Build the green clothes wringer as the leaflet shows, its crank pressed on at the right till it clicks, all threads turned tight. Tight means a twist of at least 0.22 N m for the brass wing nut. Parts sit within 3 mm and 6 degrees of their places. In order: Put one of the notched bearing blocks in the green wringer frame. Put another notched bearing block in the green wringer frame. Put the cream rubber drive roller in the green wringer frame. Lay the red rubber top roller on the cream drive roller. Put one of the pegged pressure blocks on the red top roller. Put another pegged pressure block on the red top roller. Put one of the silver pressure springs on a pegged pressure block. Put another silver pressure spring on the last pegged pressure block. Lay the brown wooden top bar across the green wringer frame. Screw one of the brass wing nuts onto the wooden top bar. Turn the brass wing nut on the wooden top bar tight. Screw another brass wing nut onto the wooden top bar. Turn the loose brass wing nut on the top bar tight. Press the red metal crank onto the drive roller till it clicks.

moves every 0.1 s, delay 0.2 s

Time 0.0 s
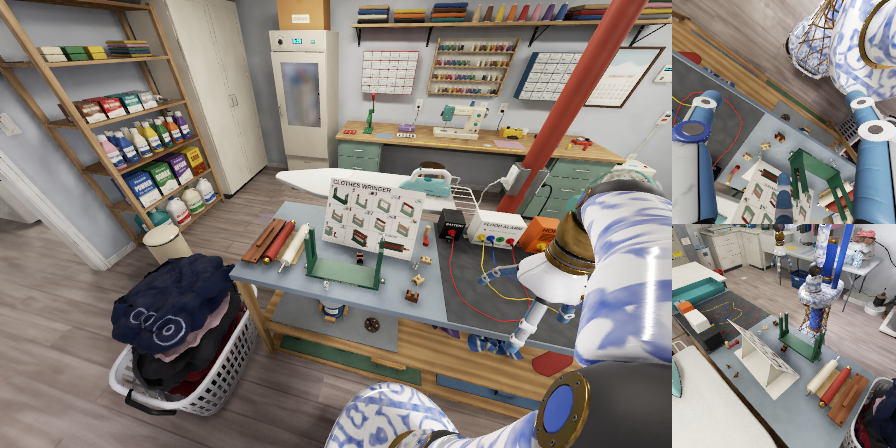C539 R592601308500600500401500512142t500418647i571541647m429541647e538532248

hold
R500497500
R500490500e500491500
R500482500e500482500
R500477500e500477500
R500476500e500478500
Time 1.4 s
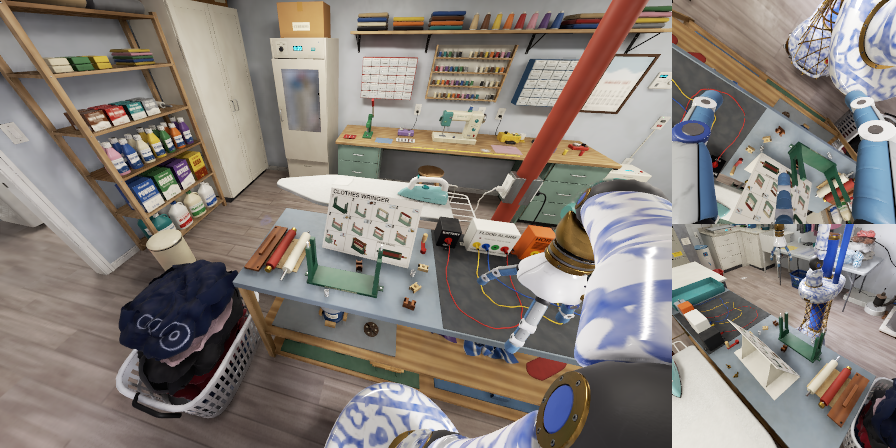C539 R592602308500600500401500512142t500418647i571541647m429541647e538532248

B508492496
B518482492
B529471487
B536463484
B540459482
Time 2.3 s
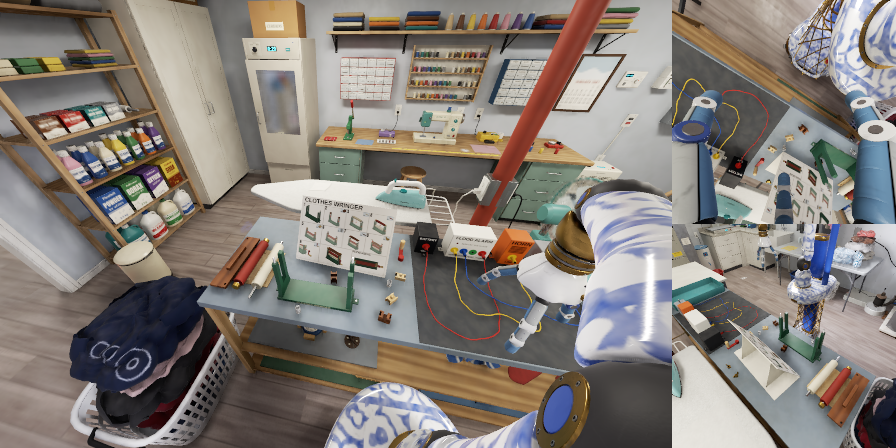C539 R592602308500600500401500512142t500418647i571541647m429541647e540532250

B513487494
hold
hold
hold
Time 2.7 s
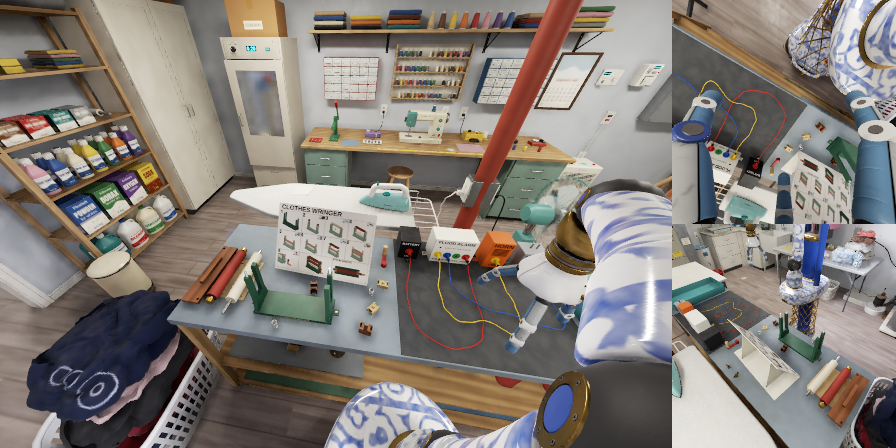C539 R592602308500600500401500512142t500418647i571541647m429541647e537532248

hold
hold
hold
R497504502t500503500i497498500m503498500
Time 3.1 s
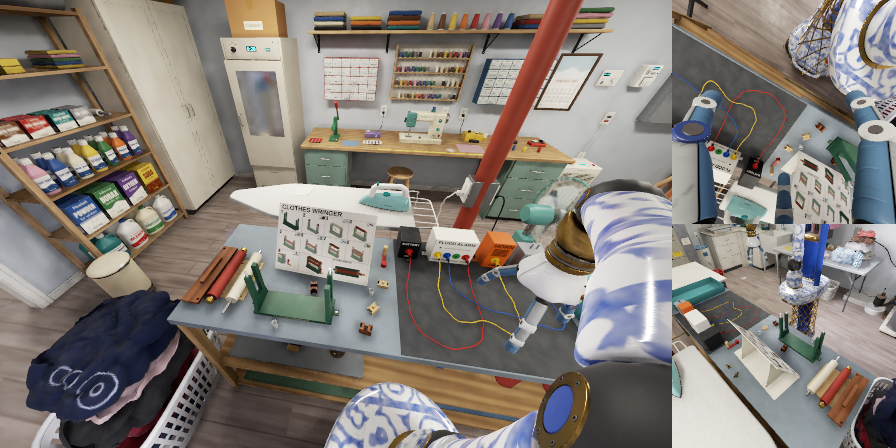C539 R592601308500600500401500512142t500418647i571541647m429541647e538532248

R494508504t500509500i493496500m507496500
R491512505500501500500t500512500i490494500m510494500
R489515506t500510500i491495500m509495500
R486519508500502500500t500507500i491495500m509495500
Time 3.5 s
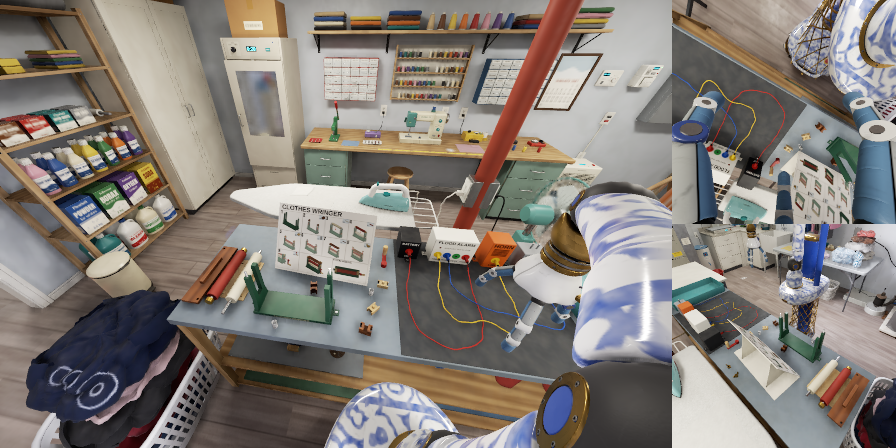C539 R590604310500600500401500513130t500427647i563537647m437537647e538532248

R483521510t500506500i491495500m509495500
R481524511500502500500t500505500i491495500m509495500
R480526512t500506500i491495500m509495500
R479527512501502500500t500507500i491495500m509495500
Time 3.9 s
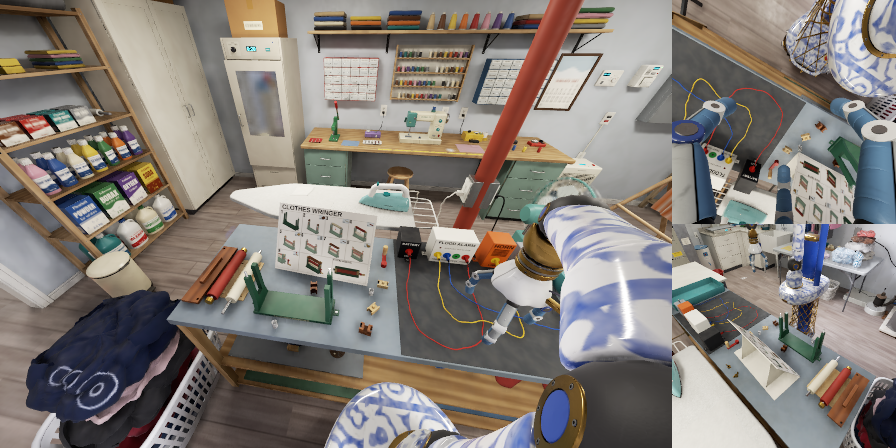C539 R584612313500600500401500515110t500435647i554531647m446531647e538532249

R479527512501502500500t500508500i491494500m509495500
R479527512500502500500t500508500i490494500m510494500
R479527512500502500500t500508500i490494500m510494500
R479528512t500508500i489494500m510494500
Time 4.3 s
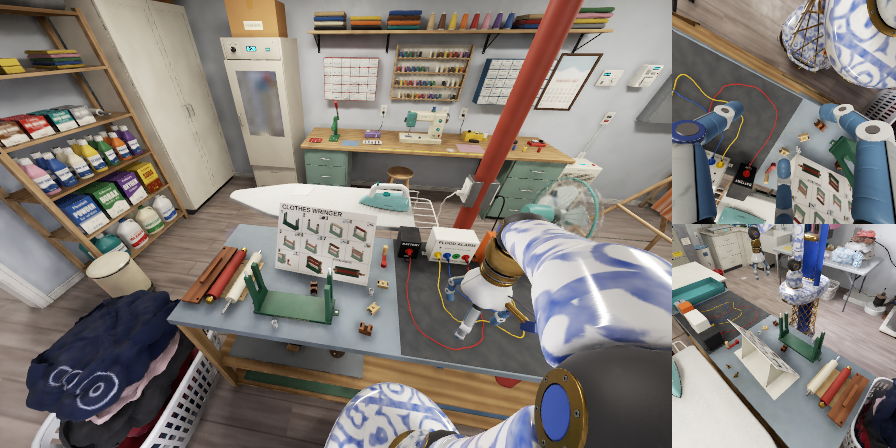C539 R576623318501600500402501518088t500444647i543525647m457525647e540532251

R479527512501502501500t500508500i490495500m510494500
R479527512t500510500i495497500m505497500
R480527512500502500500t500512499i496498499m504498499
R479528512500502500500t500505499m502499499
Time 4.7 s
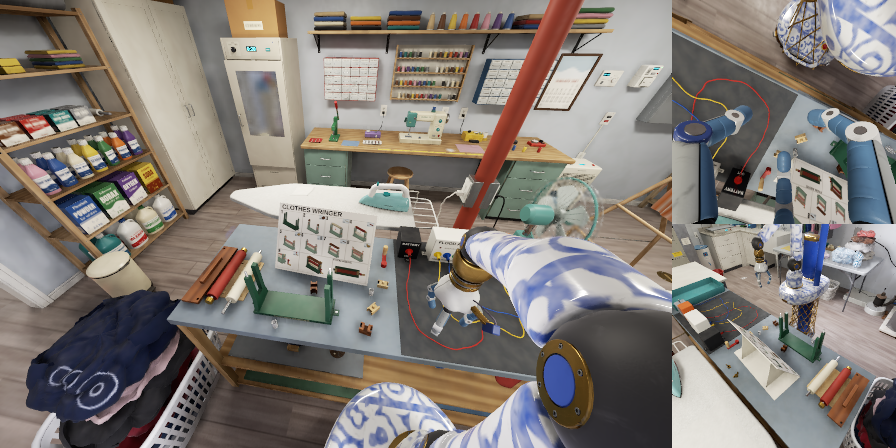C539 R567635323500600500402500521063t500454647i531518647m469518647e544532257

R479527513501502500500t500505498i491494497m510494497
R479527512501502500500t500502500i499500500m501499500
R479527511501502500500t500504501m499501501
R479527512500502501500t500503501
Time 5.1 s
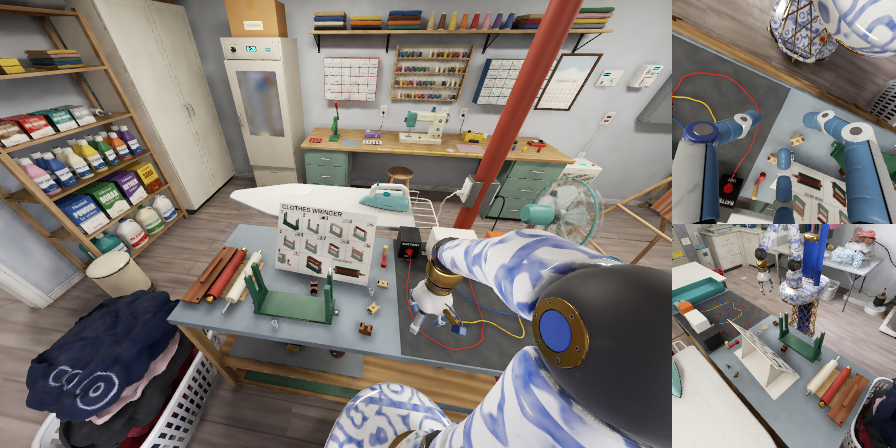C539 R557648329501600500403501524046t500464646i525514645m475514645e549534267

R479527513500502501500t500505499i494496498m506497498
R480527513501502500500t500501500i501500500m499500500
R479528512501502500500
R479527511m496502501
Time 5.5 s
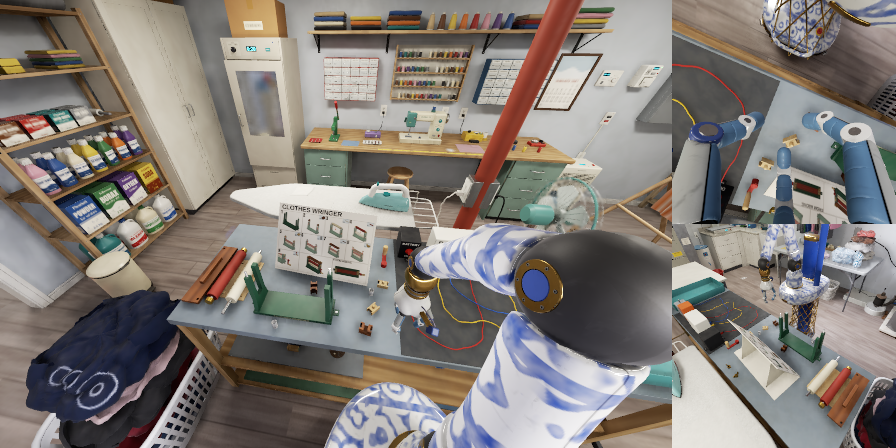C539 R549658333500600500404500526044t500468646i525515645m475515646e553537279

R480526511500502500500
R482524511
R484522510501502500500
R486518508
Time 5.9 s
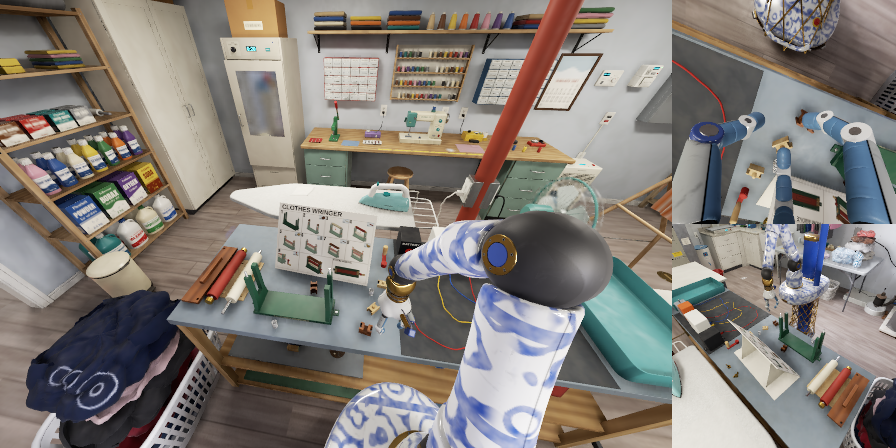C539 R540671338500600499404501529049t500467647i528516646m472516646e553543292

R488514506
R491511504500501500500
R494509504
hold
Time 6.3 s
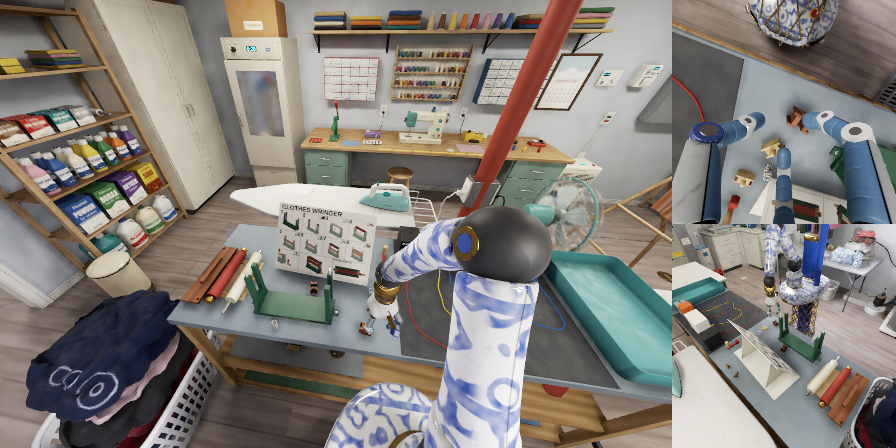C539 R535677341500600500405500530049t500467647i528516646m472516646e550547299

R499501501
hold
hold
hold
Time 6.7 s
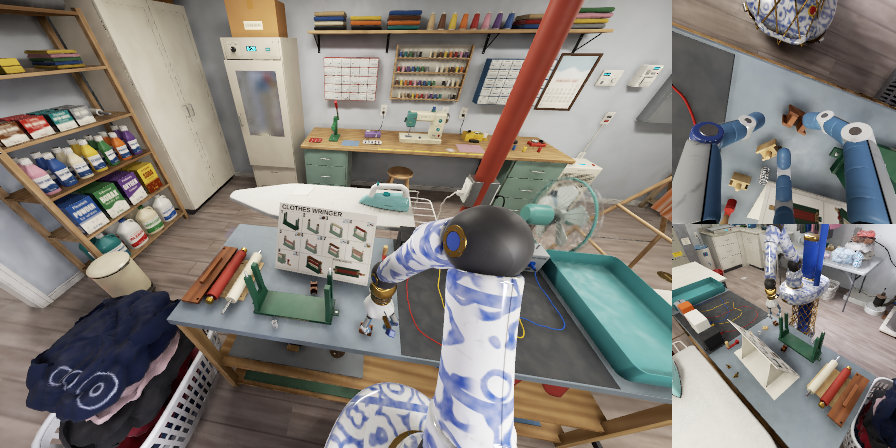C539 R534679342500600500405500531049t500467647i528516646m472516646e550548301

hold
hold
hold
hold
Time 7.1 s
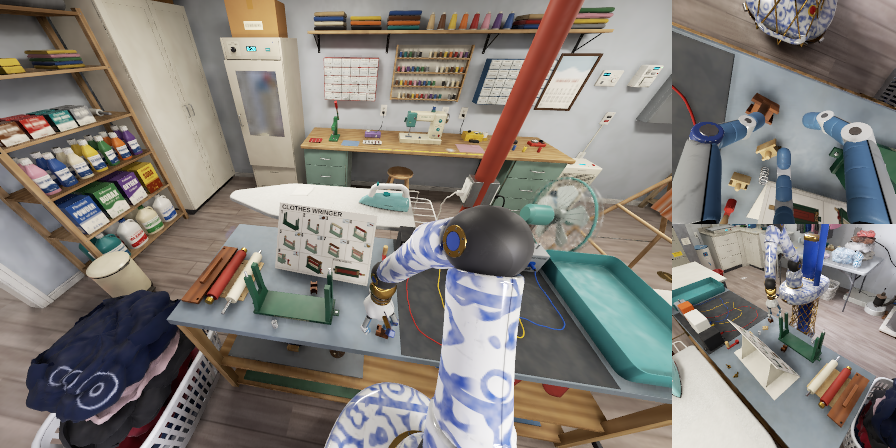C539 R534679342500600500405500531049t500467647i528516646m472516646e550548301

R509500498
R518500497
R526500496
R530500496500501500500
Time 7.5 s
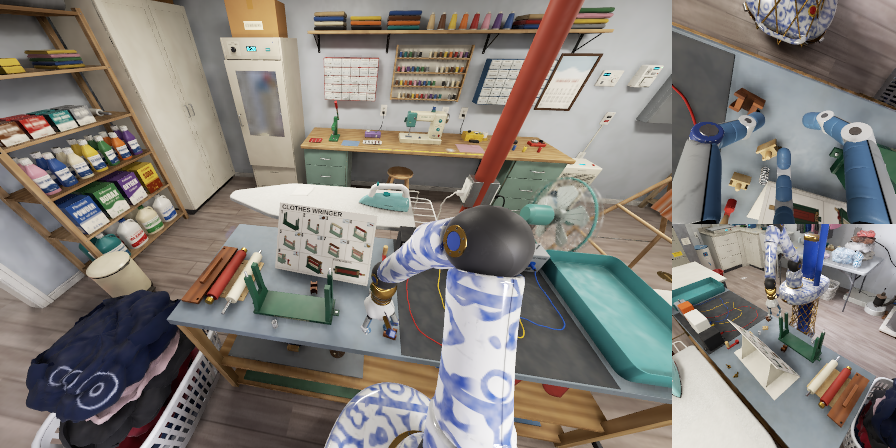C539 R538679341500600500405500531049t500467647i528516646m472516646e552548300

R527500497
R520500498
R510500499
hold
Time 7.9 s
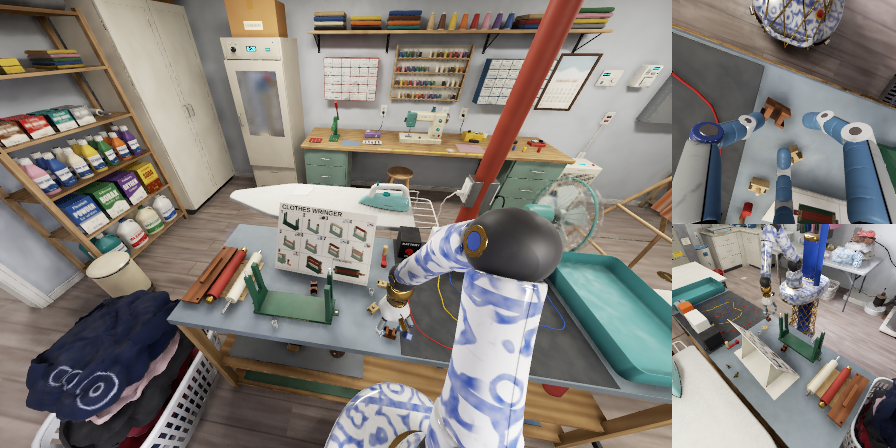C539 R547679340500600500405500532049t500467647i528516646m472516646e557547298

hold
R500500500
R501500500
R507500499
R513500498
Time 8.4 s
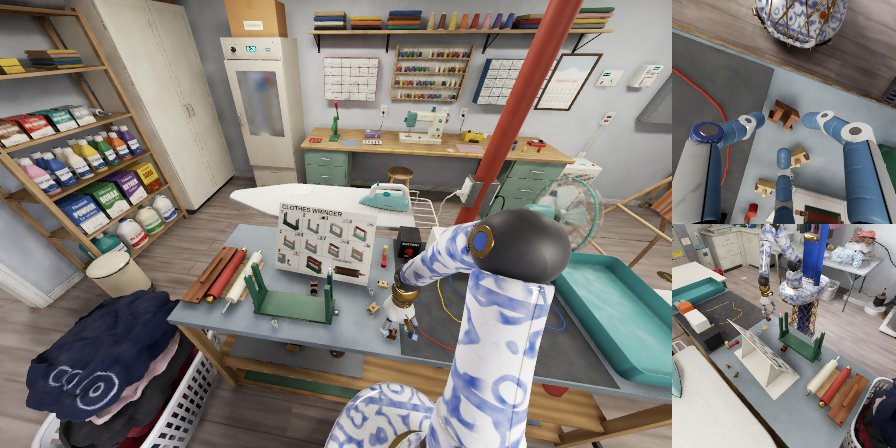C539 R549679340500600500405500532049t500467647i528516646m472516646e558547298

R515499497
R513499498500501500500
R508500499
hold
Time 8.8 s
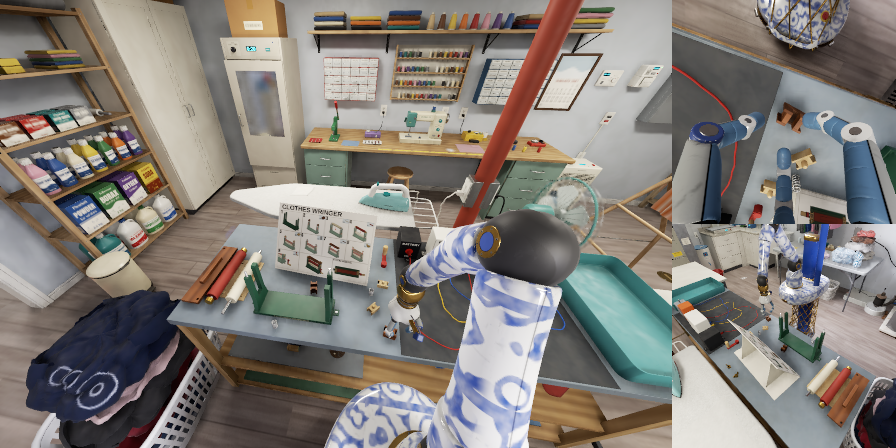C539 R554679339500600500405500532049t500467647i528516646m472516646e560547297

hold
hold
R499509500
R499518500501499500500
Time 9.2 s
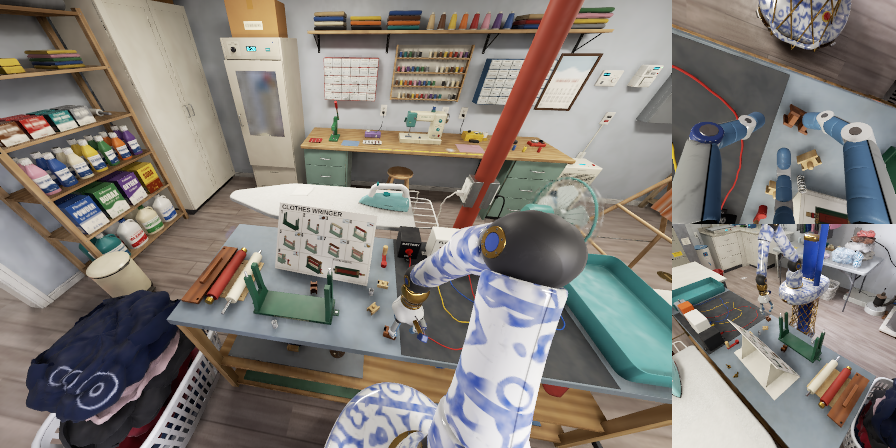C539 R556679339500600500406500533049t500467647i528516646m472516646e561547297

R500524500
R500525499
R500522499
R500517500
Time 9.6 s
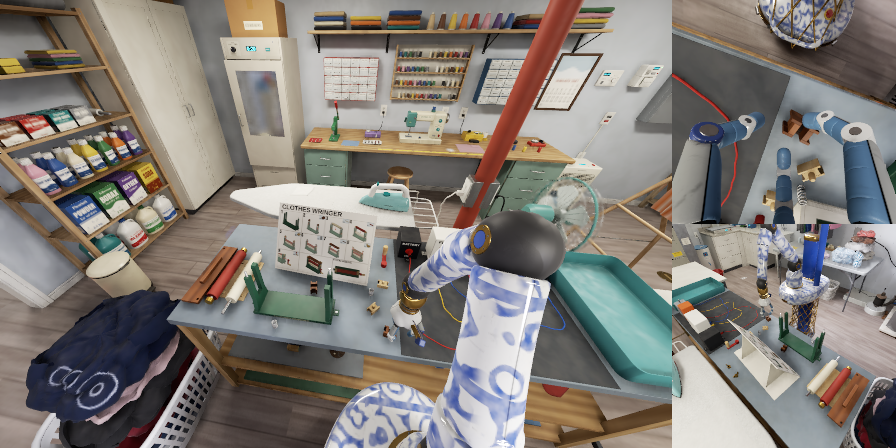C539 R555689339500600501405500532049t500467647i528516646m472516646e561552304

R500509500
hold
hold
hold
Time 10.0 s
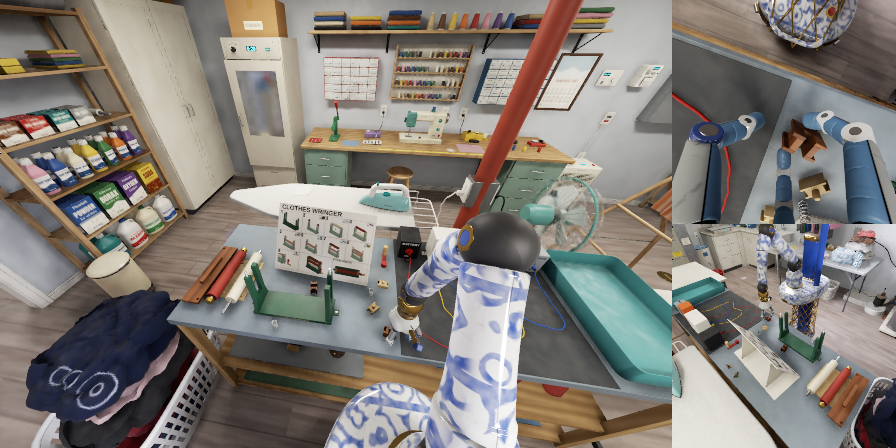C539 R555693339500600501405500532049t500467647i528516646m472516646e560555308

Ri493496501m507496500
Ri494497502m506497502
Ri494497502m506497502
Ri494497501m506497501
Ri494497501m506497501
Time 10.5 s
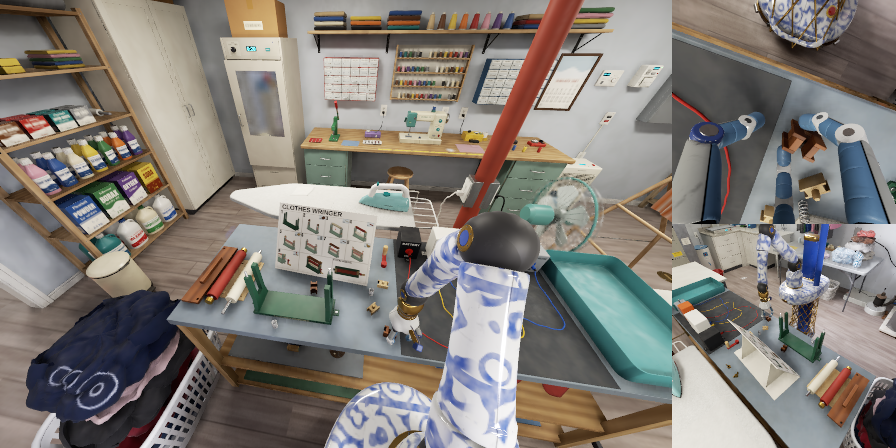C539 R555693339500600501405500532041t500467647i522513648m477513648e560555308

Ri494496501m506497501
Ri494496501m506497501
hold
Ri492497499m507497500
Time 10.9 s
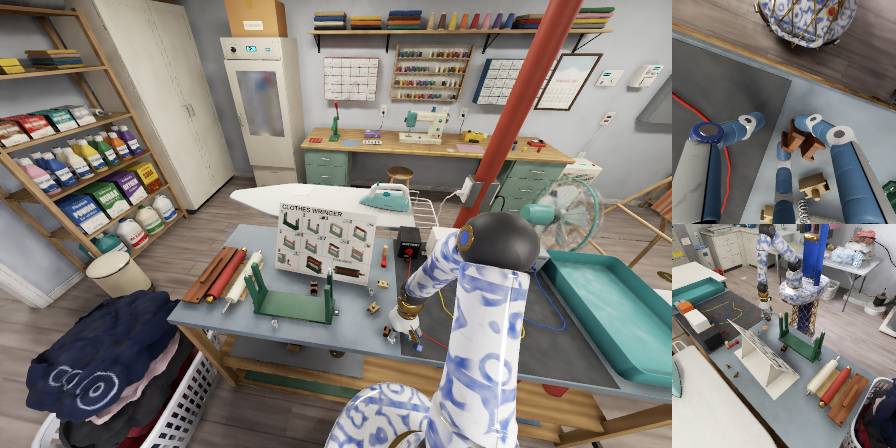C539 R555693339500600501405500532036t500467647i520510650m480511650e560555307

Ri491497498m508497499
Ri492498498
Rm509498498
R501499500
R501489500500501500500
R498478501500503500500
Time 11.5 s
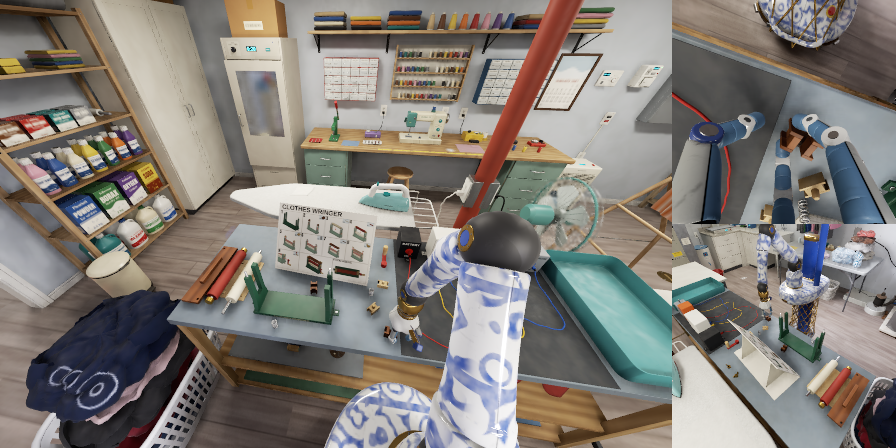C539 R555692339500600501405500532034t500467647i519509651m480509652e560555307

R490469503500512500500
R480466506499523500500
R468461510499533500500
R458457513500539500500
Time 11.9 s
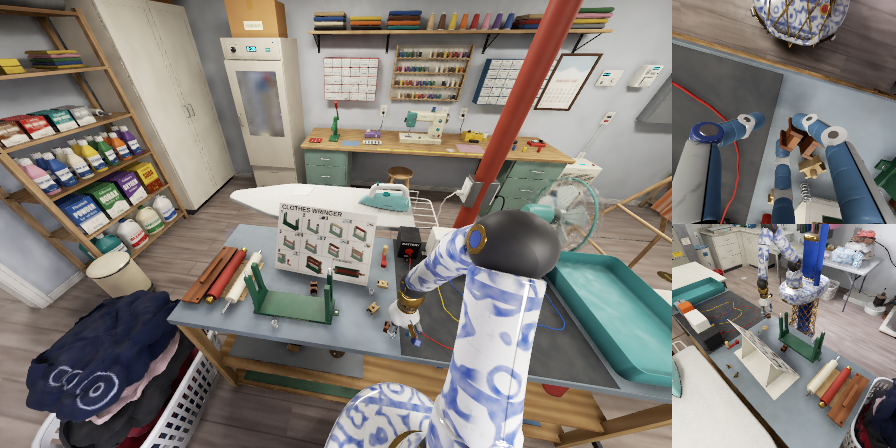C539 R550679341501600500415500553034t500467647i519508651m481509652e557548300

R452454514500543500500e472484478
R451453515500544501500
R451453515500544501500
R451453515500543500500
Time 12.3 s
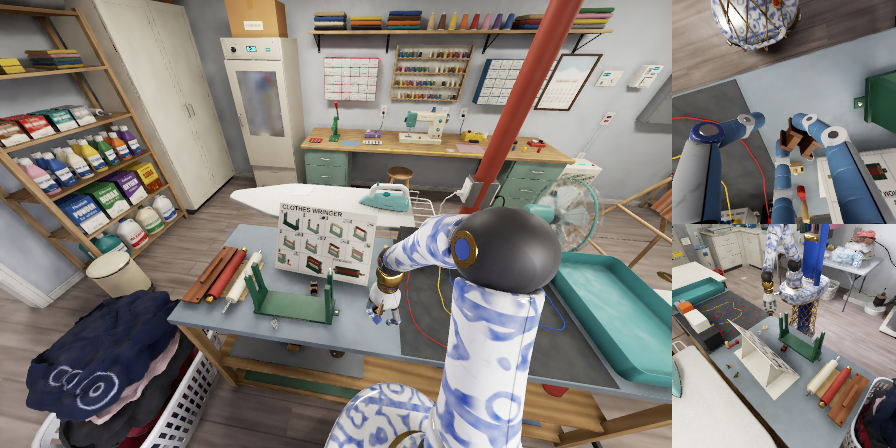C539 R533662345501600501454500589034t500467647i519508651m481509652e545541290

R450453515499540500500
R452455515499533501500
R454459515500520501500
R456465514500509500500
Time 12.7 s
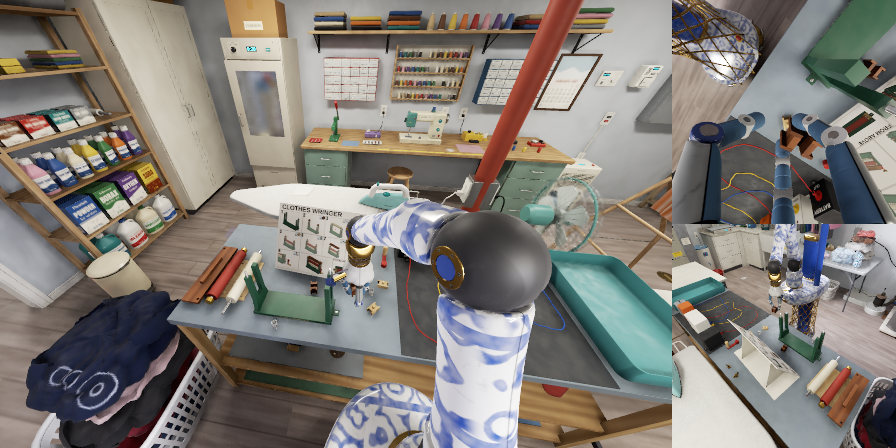C539 R509640352500600500512500599034t500467647i519508651m481509652e537539286

R463481512
R471497510
R482511507
R491518503
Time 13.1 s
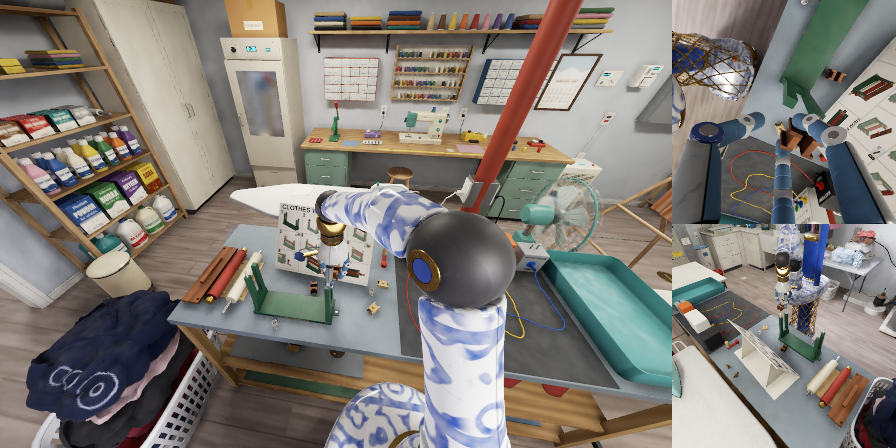C539 R496634355501600499516501599034t500467647i519508651m481509652e532542289

R497514501
hold
hold
hold
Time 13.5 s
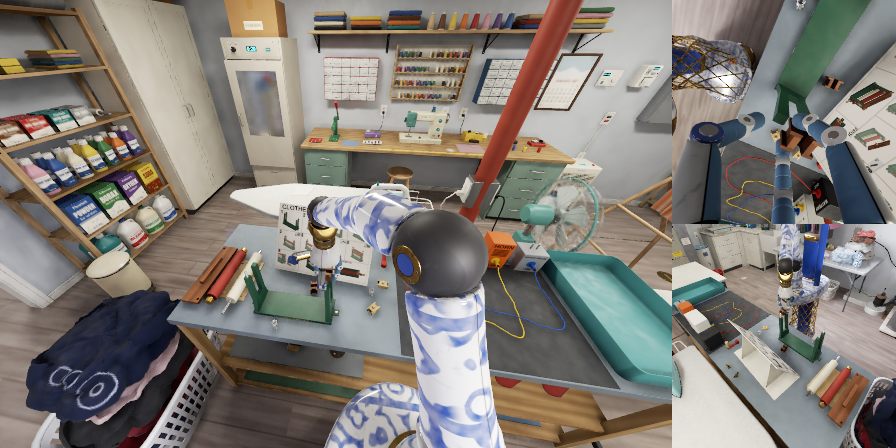C539 R494639356500600499516501599034t500467647i519508651m481509652e530544292

R501504498502500500500
R501508497503501500500
R501510497
R501510499501500499500
R500509501
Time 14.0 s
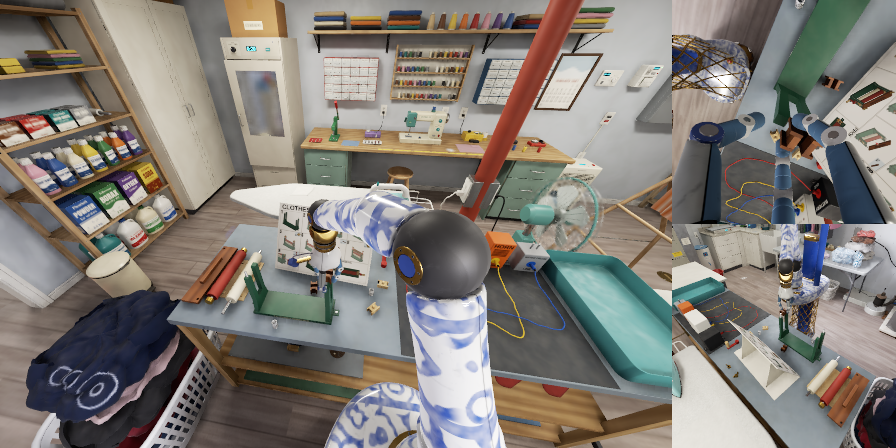C539 R494641356500600502516498599034t500467647i519508651m481509652e530543291

R500508500
R500506500
hold
hold
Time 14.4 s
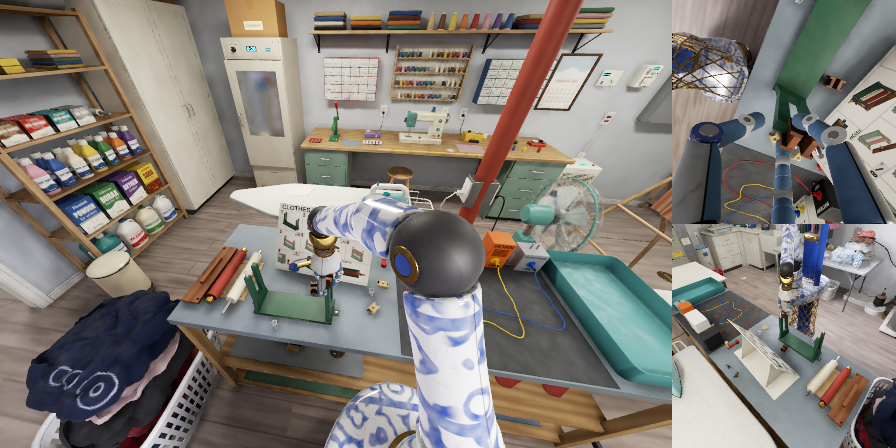C539 R494645356501600502516497599034t500467647i519508651m481509652e529544293

hold
R500504499502500500500
R500510499505500500500
R500513498510500498500
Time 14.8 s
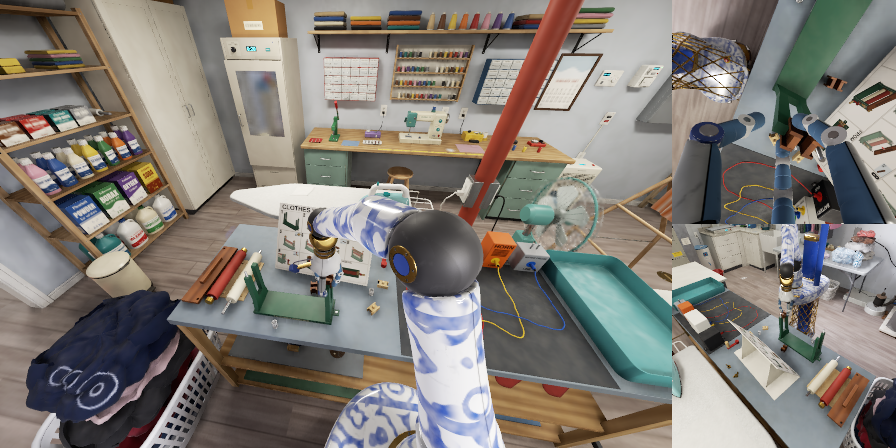C539 R494646356501600503516496599034t500467647i519508651m481509652e529544292

R500513498514500497500
R500513497517500497500
R500513497519500497500
R500514497520500496500
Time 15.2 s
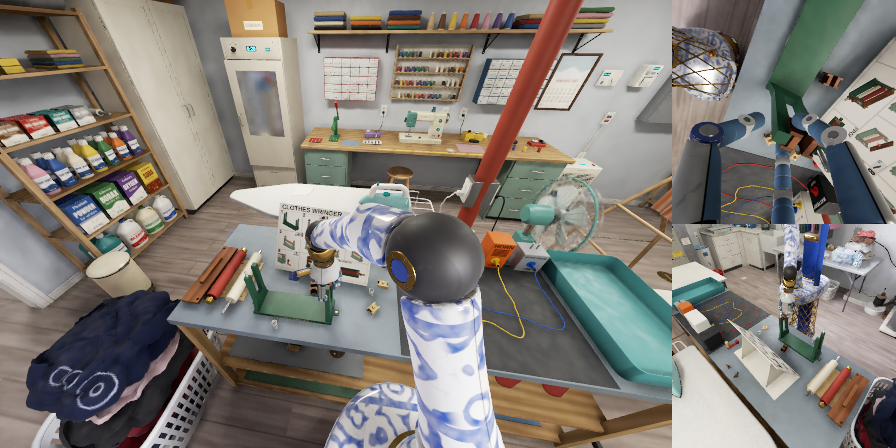C539 R494651356504598518516481597034t500467647i519508651m481509652e527542288

R499514497520500496500
R499515498519500497500
R499514498517500497500
R500514498514500498500e459512481
